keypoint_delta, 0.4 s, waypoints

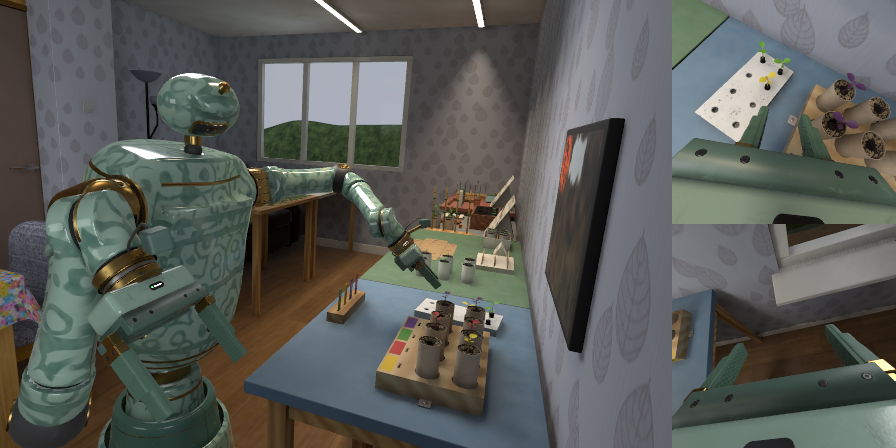R -132 259 411, 66 70 -26, -37 1 -93, 110. L 284 362 1072, 71 70 -7, -9 0 -100, 43. Base. Camera 502, 1 20 98, 100 -5 0

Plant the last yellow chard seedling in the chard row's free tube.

R500500499 L580579521507500533495499499 B500500500
